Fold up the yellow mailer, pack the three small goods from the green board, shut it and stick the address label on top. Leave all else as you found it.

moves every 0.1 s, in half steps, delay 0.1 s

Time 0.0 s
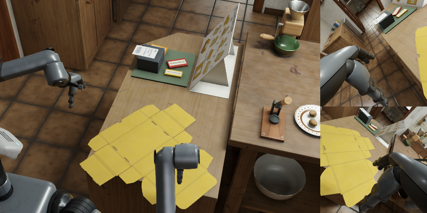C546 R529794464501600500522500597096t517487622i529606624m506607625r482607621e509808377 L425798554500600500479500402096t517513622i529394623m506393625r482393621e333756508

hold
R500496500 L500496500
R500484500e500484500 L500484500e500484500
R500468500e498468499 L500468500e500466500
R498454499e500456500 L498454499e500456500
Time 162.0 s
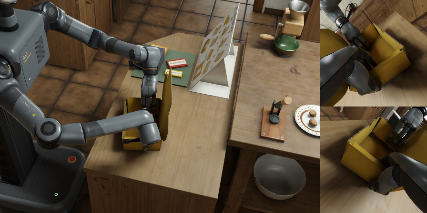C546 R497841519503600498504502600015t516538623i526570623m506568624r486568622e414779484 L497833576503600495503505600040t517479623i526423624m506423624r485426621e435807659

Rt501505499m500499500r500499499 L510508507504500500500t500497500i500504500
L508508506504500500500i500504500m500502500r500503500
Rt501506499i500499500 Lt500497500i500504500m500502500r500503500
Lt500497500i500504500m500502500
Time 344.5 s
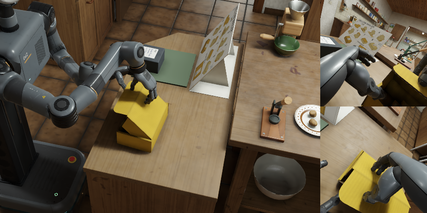C546 R491803561465593513587537469060t517509624i527585624m506585624r484585621e426764496 L484814587573537443434519428079t517501624i528406625m506405625r483406621e382828666

L534484563e502482540
Rm500499501 L543486547504504500500e515482535
L539496521511516500500e529476539
L534504502516528503500
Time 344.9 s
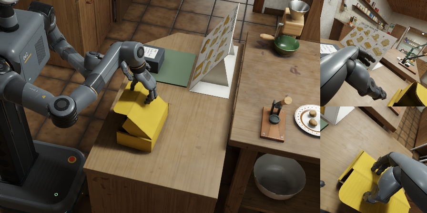C546 R491803561465593513587537469060t517509624i527585624m506585624r484585621e426764496 L490811602572538442432519429079t517501624i528405625m506405625r483406621e382823675

L531506494518532503500
L530506491518530503500
L530508491518530503500
L530506491518532503500e552442546
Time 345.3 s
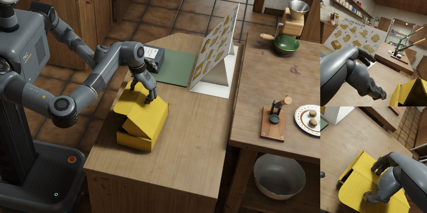C546 R491803561465593513588537469060t517509624i527585624m506585625r484585621e426764496 L497813601557547433418525448079t517501624i528405625m506405625r483405621e391815685

L529506493519532502500e555434543
L531508494519532502500
Rm500500499 L530508491518532503500
L531506489518532503500
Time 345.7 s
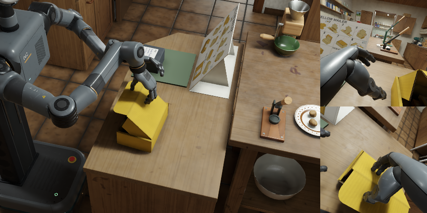C546 R491803561465593513588537469060t517509624i527585624m506585625r484585621e426764496 L503815599539558429408529473079t517501624i528405625m506405625r483405621e403802694

L531508489518532503500
L530508491518532503500
L530508491518532503500
L531508489518530503500
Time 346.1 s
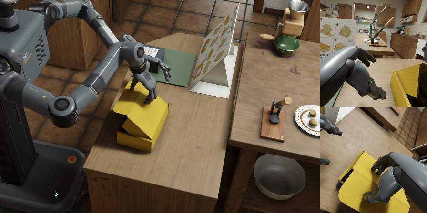C546 R491803561465593513587537469060t517509624i527585624m506585624r484585621e426764497 L509817597520568430404529500079t517501624i528405625m506405625r483405621e416786697

L529508488520530504500
Rm500500501 L529508488519530502500
L525506491517526501500
L520508489514522502500
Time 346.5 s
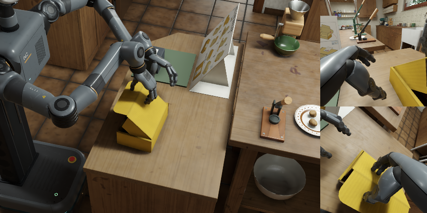C546 R491803561465593513587537469060t517509624i527585624m506585624r484585621e426764497 L515819595503577437407525526079t517501624i528405625m506405625r483405621e430766694

L520508489514522504500
L521510487514524502500
L523510486517526501500
L519516482520530504500e548446414
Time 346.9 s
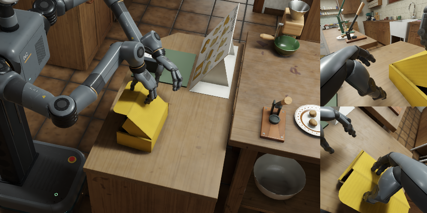C546 R491803561465593513587537469060t517509624i527585624m506585625r484585621e426764497 L519821593492583445412520544079t517501624i528405625m506405625r483405621e441748682

Rt500501500 L518516479521532502500e542464413
L512518477521530502500e537482418
L509516473519530502500e532498426
Rm500500499 L506518472518532503500e527514431
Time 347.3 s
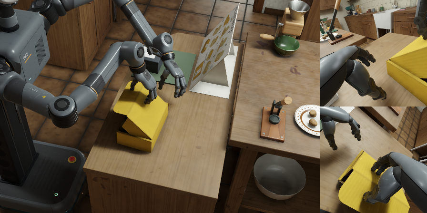C546 R491803561465593513587537469060t517509624i527585624m506585625r484585621e426764497 L523824590479590461425511565079t517501624i528405625m506405625r483405621e451739664

L500522465518528503500e523526440
L484532445512518503500e514534462
L473536436e511536479
Rt500501500m500500501 L481522459e506522492
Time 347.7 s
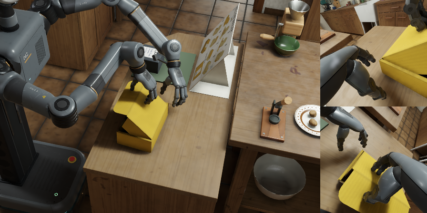C546 R491803561465593513587537469060t517509624i527585624m506585624r484585621e426764497 L522829582470593477439500579079t517501624i528405625m506405625r483405621e456744652

L493506486501500498500e503510499
Le499500502
hold
hold
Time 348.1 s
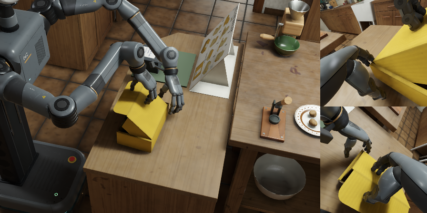C546 R491803561465593513587537469060t517509624i527585624m506585625r484585621e426764497 L520832576471593478439500580079t517501624i528405625m506405625r483405621e456747651

L494502504
R498502499501500498500 L491502507
R498504499498500490500 L491500507
R496506500493500482500 L494500504
